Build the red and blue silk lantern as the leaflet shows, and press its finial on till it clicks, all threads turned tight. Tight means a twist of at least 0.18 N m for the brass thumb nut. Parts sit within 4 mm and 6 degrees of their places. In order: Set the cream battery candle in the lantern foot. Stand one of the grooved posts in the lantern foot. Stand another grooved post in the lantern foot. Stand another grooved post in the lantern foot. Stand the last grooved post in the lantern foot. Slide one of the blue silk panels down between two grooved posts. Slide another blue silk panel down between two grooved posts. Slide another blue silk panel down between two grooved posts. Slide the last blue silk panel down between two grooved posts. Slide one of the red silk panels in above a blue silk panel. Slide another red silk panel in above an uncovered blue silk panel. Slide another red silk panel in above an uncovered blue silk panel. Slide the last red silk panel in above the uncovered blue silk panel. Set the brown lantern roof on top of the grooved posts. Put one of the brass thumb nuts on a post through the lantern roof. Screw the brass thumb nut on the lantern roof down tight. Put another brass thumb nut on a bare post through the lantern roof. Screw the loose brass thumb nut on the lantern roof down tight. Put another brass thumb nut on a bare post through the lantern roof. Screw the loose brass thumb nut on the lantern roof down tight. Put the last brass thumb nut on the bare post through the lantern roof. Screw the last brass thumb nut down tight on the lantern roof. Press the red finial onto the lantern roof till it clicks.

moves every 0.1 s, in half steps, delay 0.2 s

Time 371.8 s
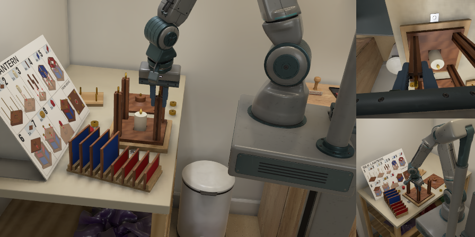C526 R495620512501597524400500506021e540489511

hold
hold
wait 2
R500482500
R500462500
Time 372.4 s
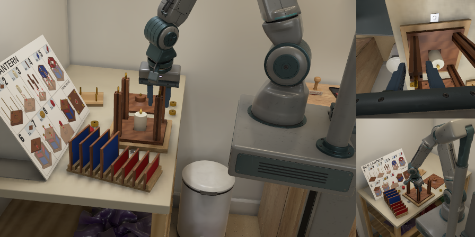C526 R495620512501597524400500506036e540489511

R500432500
R494418495497502500495
R470440462493508502500
R440478426486514503494
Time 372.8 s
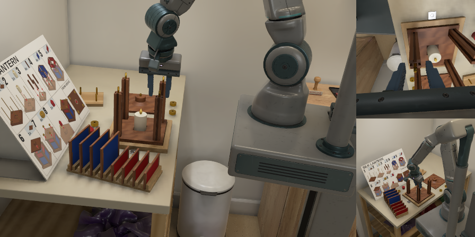C526 R494610512501597524400500506036e547486509

R423518407483516504500
R421540406480516504495
R424554405480516504500
R427560408483516504500
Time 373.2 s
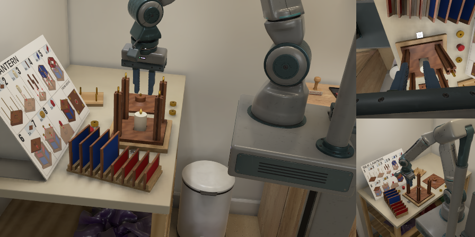C526 R482607497501599514401499515022e544487508

R437564420486516503500
R451562438487512502500
R470552464493506502500
R485538484496504502497
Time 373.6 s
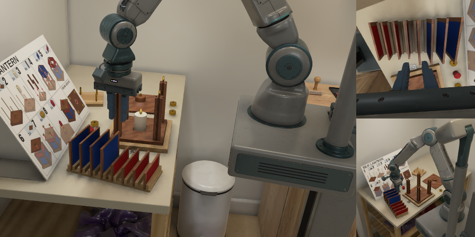C526 R468619479501600503404500527022e525497507

R495520493
R499506499499500501500
hold
hold
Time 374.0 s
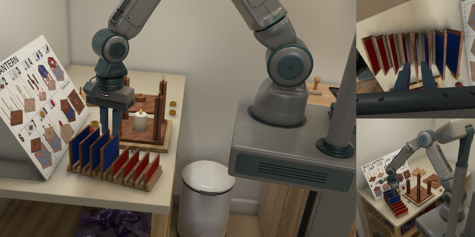C526 R465626475500600500404500529019e517503506

hold
hold
R501512501
R503524500
R501534499
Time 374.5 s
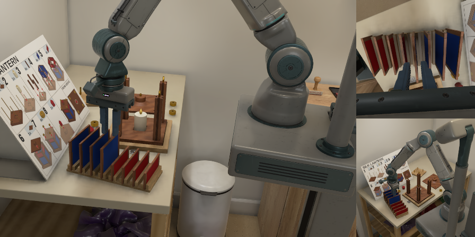C526 R465626475500600500404500529019e517503506

R501538499
R500536500
R499526501
R500512500
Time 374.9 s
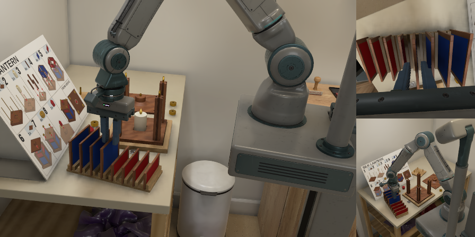C526 R466634475500600500404500529019e513506505

hold
hold
R500500500500500500481
hold
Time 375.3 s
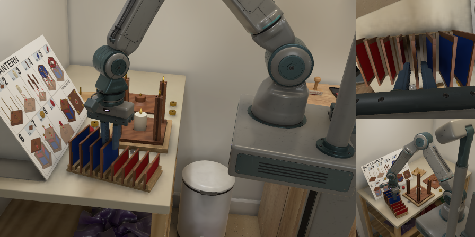C526 R466636475500600500404500529019e511508504

hold
hold
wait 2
R500480500
R501458501
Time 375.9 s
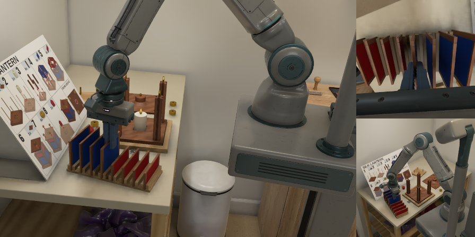C526 R466636475500600500404500529004e511508504

R502426504500504500500
R503402511500512500500
R511386529500530500500
R520386549500548500500
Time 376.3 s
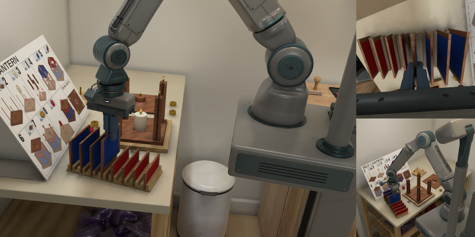C526 R466628475500600500405500530004e516503506

R527400565499564499500
R530416577499574499500
R532430581500580500500
R532440581500580500500
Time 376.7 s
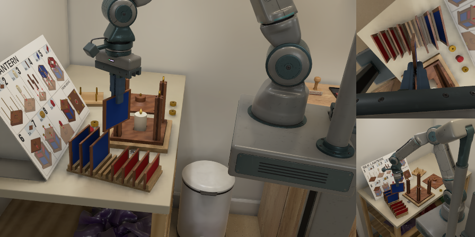C526 R469604484499600500419500559004e535491508

R530448579500580500500
R530458579500578500500
R527486568499568499500
R521514554499554499500
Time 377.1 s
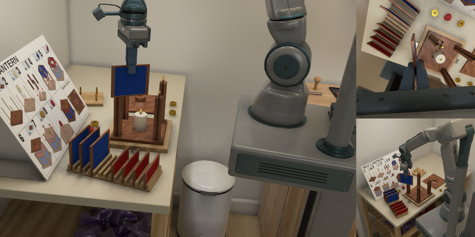C526 R476591502499600500466500594004e550485508

R510534531501530499500
R503536511
R500524500
hold
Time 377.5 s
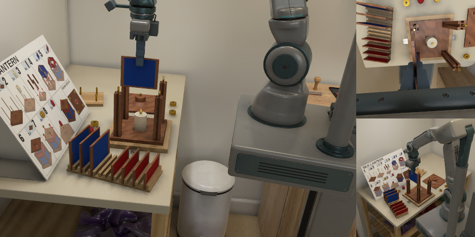C526 R480591513499600499504501600004e553484508

hold
hold
R500502497
R499506499
